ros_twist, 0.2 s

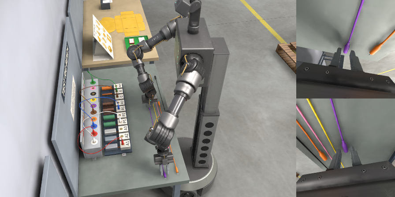R 310 -77 28, 5 -29 -96, 99 17 0, 26. L 217 508 28, -7 43 -90, -99 -16 0, 26. Base. Camera 290 1429 1494, 1 -73 -68, -100 0 -2

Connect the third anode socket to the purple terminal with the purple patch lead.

right_twist: {linear: {x: 0.000, y: 0.004, z: -0.046}, angular: {x: -0.01, y: 0.00, z: -0.04}}
right_gripper: {position: 0.000}
left_twist: {linear: {x: -0.003, y: 0.001, z: -0.043}, angular: {x: 0.00, y: 0.00, z: 0.00}}
left_gripper: {position: 0.000}
cmd_vel: {linear: {x: 0.000, y: 0.000}, angular: {z: 0.00}}
